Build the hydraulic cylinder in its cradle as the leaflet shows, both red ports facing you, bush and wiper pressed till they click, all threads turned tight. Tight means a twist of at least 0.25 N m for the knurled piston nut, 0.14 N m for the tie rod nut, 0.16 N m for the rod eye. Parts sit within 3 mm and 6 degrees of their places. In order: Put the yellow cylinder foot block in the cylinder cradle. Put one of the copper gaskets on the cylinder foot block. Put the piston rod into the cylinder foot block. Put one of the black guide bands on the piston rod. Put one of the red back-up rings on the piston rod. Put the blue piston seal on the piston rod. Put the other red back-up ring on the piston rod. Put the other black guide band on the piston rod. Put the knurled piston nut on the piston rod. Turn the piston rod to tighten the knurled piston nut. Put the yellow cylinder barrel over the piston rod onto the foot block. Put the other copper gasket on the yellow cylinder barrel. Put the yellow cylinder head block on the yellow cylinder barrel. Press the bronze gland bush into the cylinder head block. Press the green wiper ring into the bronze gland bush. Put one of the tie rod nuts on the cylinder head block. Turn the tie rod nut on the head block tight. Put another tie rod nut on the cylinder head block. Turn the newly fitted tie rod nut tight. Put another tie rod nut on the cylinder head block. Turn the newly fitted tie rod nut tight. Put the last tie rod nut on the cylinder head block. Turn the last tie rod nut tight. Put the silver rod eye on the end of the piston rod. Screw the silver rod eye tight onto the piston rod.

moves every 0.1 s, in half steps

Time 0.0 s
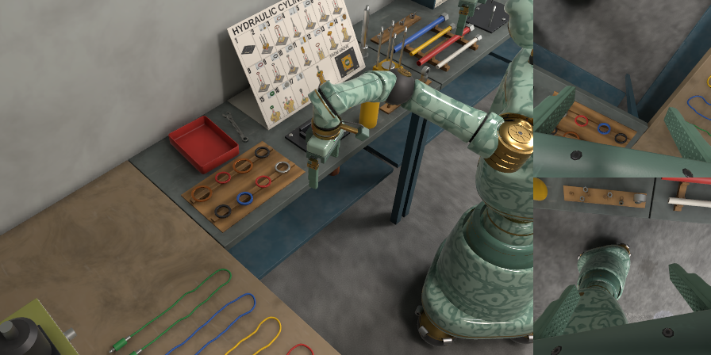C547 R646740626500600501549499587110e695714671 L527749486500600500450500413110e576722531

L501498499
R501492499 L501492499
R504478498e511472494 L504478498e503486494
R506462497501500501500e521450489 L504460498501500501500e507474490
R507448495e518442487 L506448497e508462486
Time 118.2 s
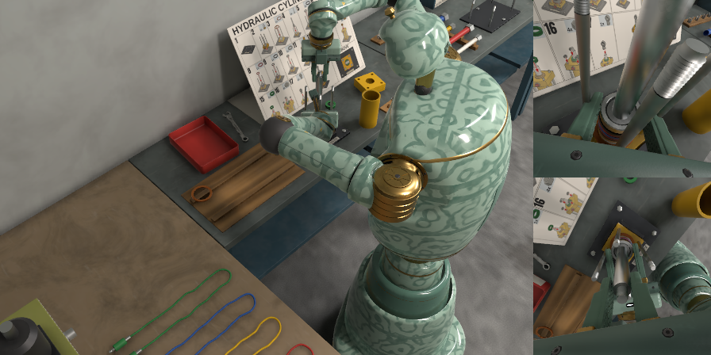C547 R532760590500600501600500509021e593711630 L533792593504549587600501495047e499726493

R501498499500386500500
R500498497500386500500
R500498497500394500500e503482497 L503498497
R501498499500434500500
R501498499500476500510
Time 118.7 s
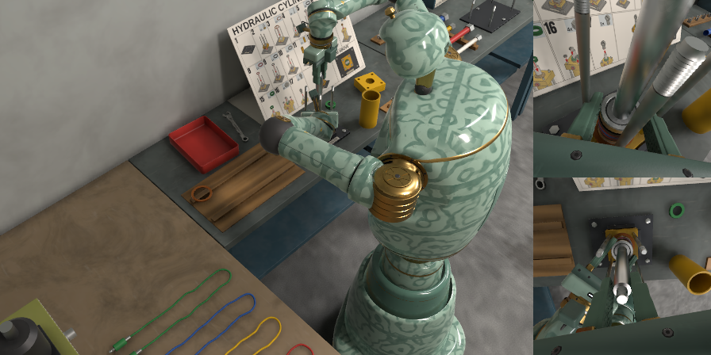C547 R532760589500600501560500580021e593707629 L533792592504549587600501495047e499726493

R500498500500496500508
hold
hold
R501500499500508500500
R501500499500548500500
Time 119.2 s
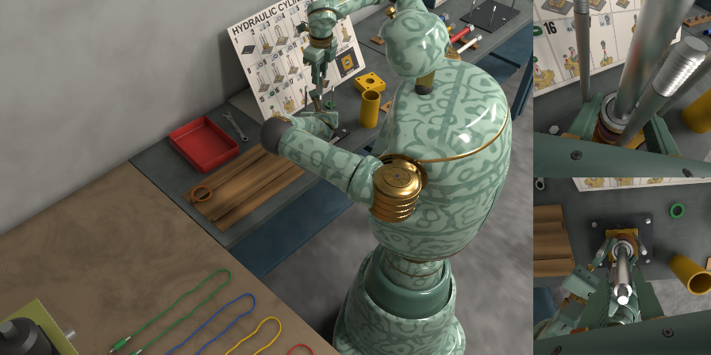C547 R532760590500600500565500576029e593707629 L533792592504549587600501495047e499726493

R501498499500590500500
R501498499501610501500
R503500500500614500500
R503498500500614500500
R501498499500614500500
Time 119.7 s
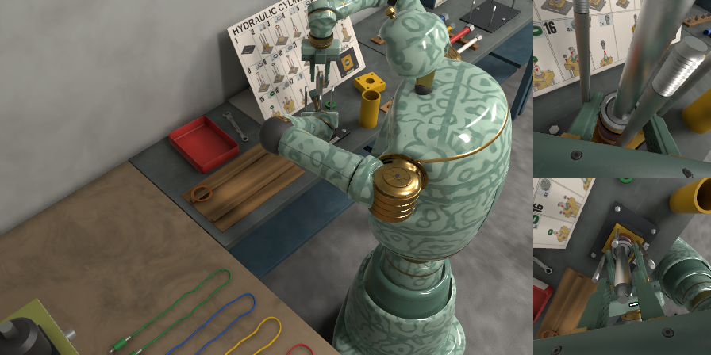C547 R532760590500600501598500483029e593710630 L533792592504549587600501495047e499726493

R501498499500612500500
R501500499501612499500
R501500499500614500500
R501498499501614501500
R501498499500612500500
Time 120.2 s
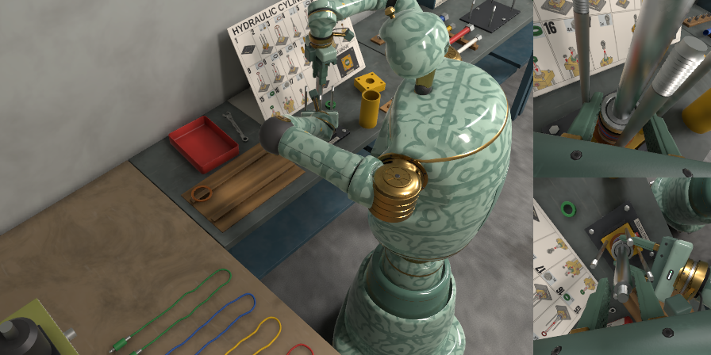C547 R532760590500600501532501405029e592714630 L533792592504549587600501495047e499726493

R501500499500612500500
R501500499500614500500
R501498499501614499500
R501498499501614499500
R501500499501612501500
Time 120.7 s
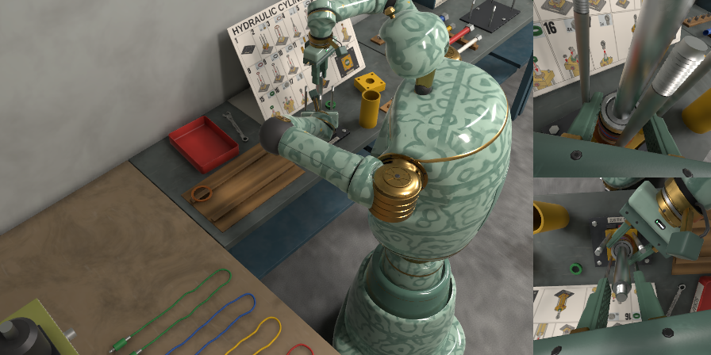C547 R532760589500600501432501427029e591718630 L533792592504549587600501495047e499726493

R503500500501612501500e501508501
R501498501500614500500
R501498499500614500500
R501500499500612500500
R501500499500612500500
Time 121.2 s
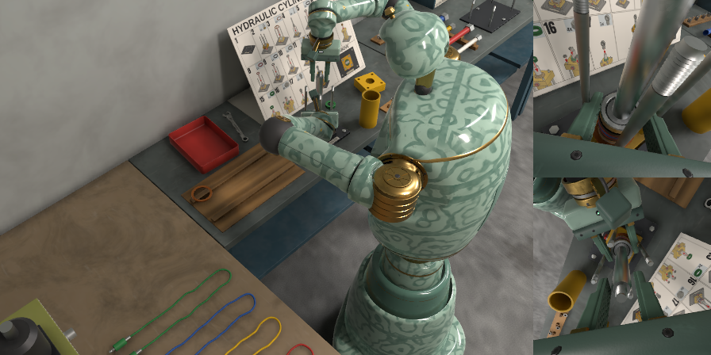C547 R532760590500600501403500524029e590721630 L533792592504549587600501495047e499726493

R501498499500614500500
R501498499500614500500
R501500499500606500500
R501500499500566500500
hold
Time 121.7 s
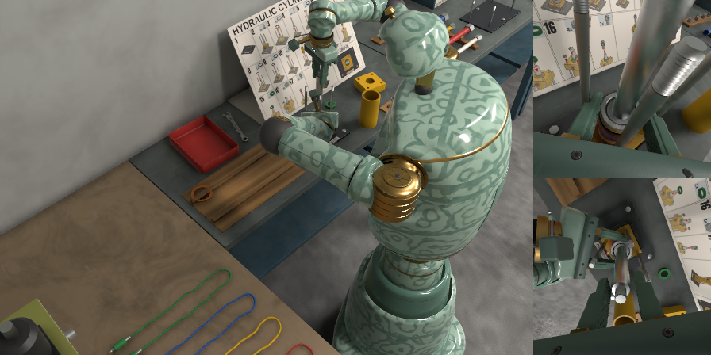C547 R532760590500600501453499588029e589726630 L533792592504549587600501495047e499726493

R501498499500502500500
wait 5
R500498497
hold
hold
hold
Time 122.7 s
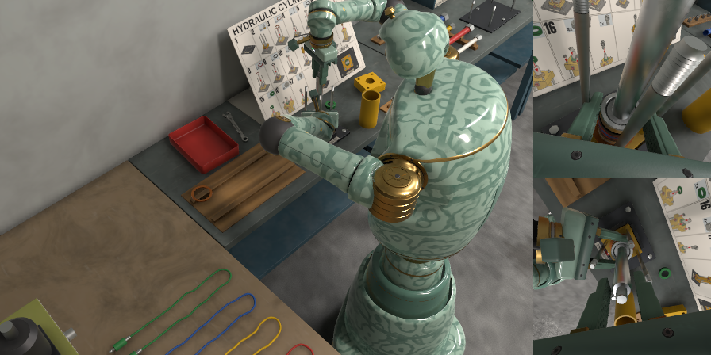C547 R532760589500600501453499588029e588726630 L533792592504549587600501495047e499726493

R501500499500500500470
hold
hold
hold
R501498499500474500500
R501498499500430500500
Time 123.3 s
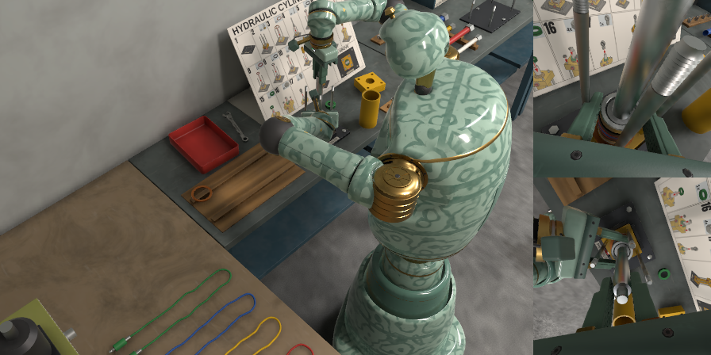C547 R532760589500600501446499584021e588726630 L533792592504549587600501495047e499726492

R501498499500398500500
R501498499500388500500
R501498499500386500500
R500498500500386500500
R500498500500386500500
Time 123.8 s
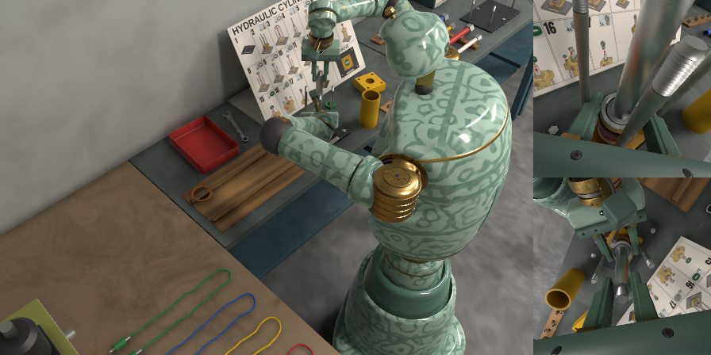C547 R532760589500600500400500498021e590721630 L533792593504549587600501495047e499726493

R501498499500386500500 L501498499
R501498499500386500500
R500498497500386500500
R500498497500386500500
R501498499500386500500
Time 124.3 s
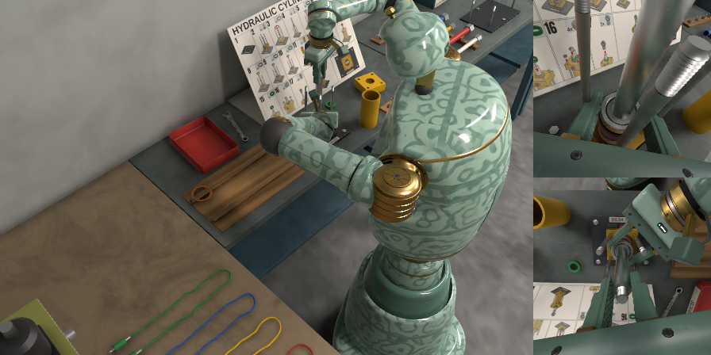C547 R532760589500600501454501411021e591716630 L533792592504549587600500495047e499726492

R501498499500386500500
R501498499500386500500
R500498497500386500500
R500498497499386501500
R501498499497386500500
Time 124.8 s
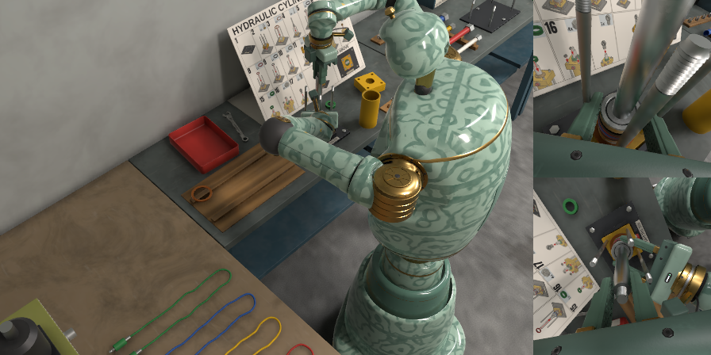C547 R532760589500600501556501417021e592713630 L532793592504549587600501495047e499726492

R501498499497386500500
R501498499500388500500 L503498500
R500498497500388500500
R500498497499386499500
R501498499499386499500
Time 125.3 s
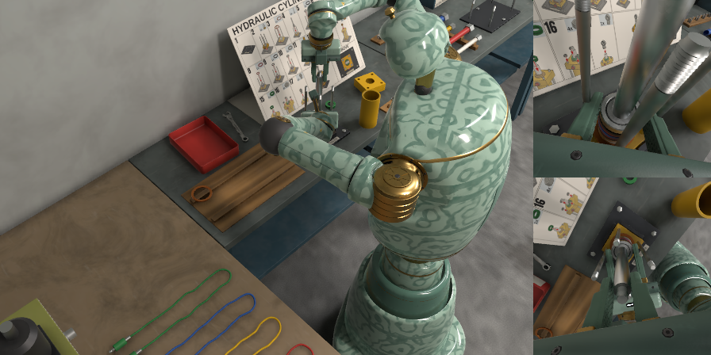C547 R532760589500600501600500510021e592710629 L533793592504549587600500495047e499726492

R501498499497386500500
R501498499499386499500
R500498497500412500500e503484497
R500498497500458500500
R503498497499488499510
